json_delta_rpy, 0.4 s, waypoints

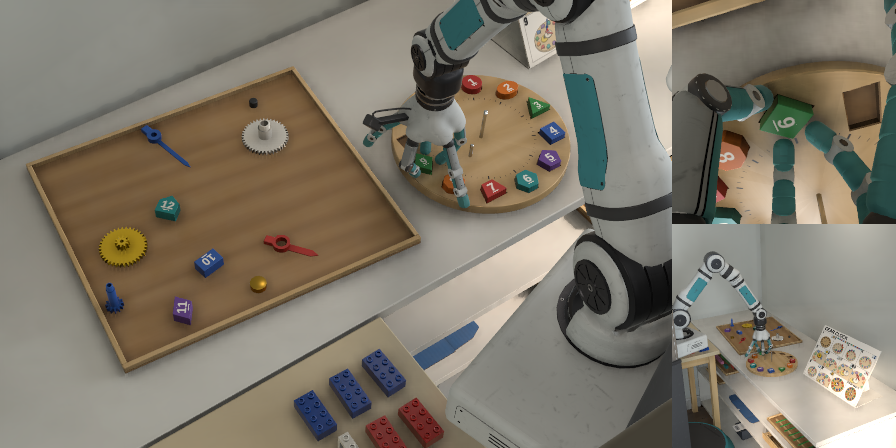R 486 -203 37, 2 -2 -100, 0 -100 2, 35, tips 0 -27 147, 95 -31 142, 15 20 147, -14 19 146, -100 -33 140. Base. Camera -101 772 1316, 38 -48 -79, -77 -64 2

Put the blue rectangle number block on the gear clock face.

{"arm": {"position": {"x": 1.8, "y": 4.5, "z": 20.7}, "grip": 0.24, "thumb": {"thumb_x": 0.0, "thumb_y": 0.1, "thumb_z": 0.0}, "index": {"index_x": 16.7, "index_y": -5.5, "index_z": -11.8}, "middle": {"middle_x": 1.2, "middle_y": 1.3, "middle_z": 0.1}, "ring": {"ring_x": -1.3, "ring_y": 1.5, "ring_z": 0.1}, "little": {"little_x": -12.6, "little_y": -3.5, "little_z": -10.2}}, "base": {"forward": 0.1, "left": 0.0, "turn_left": 0.0}}
